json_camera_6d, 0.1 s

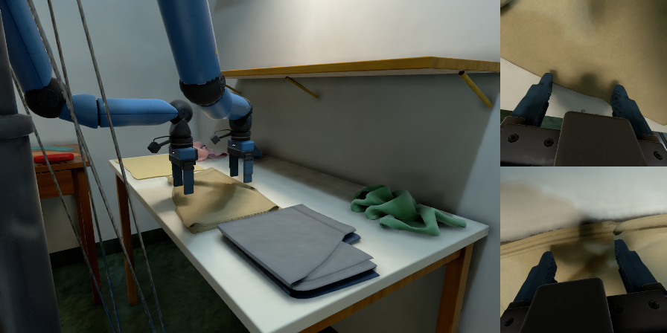R -32 32 1088, 0 97 24, 54 21 -82, 79. L -204 60 986, -1 97 25, 54 21 -82, 78. Base. Camera 350, 0 -97 -25
{"right": {"position": [-0.032, 0.032, 1.088], "rotation": [0.844, -0.127, 0.522, 0.537, 0.208, -0.818], "gripper": 0.079}, "left": {"position": [-0.204, 0.060, 0.986], "rotation": [0.844, -0.128, 0.521, 0.536, 0.213, -0.817], "gripper": 0.078}, "base": [0.000, 0.000, 0.000]}

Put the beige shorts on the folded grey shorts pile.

{"right": {"position": [-0.032, 0.044, 1.093], "rotation": [0.843, -0.130, 0.522, 0.537, 0.210, -0.817], "gripper": 0.079}, "left": {"position": [-0.204, 0.071, 0.988], "rotation": [0.844, -0.131, 0.520, 0.537, 0.212, -0.817], "gripper": 0.078}, "base": [0.000, 0.000, 0.000]}
